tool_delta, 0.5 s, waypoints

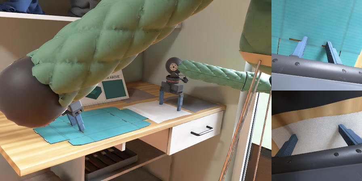R 208 408 1320, 0 100 0, 68 0 -74, 110. L -197 404 965, 27 93 26, 68 1 -74, 49. Base. Camera 1221, 2 25 97, 100 -7 0

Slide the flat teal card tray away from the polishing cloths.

R500500501500500500500 L469521491499500500499 B500500500
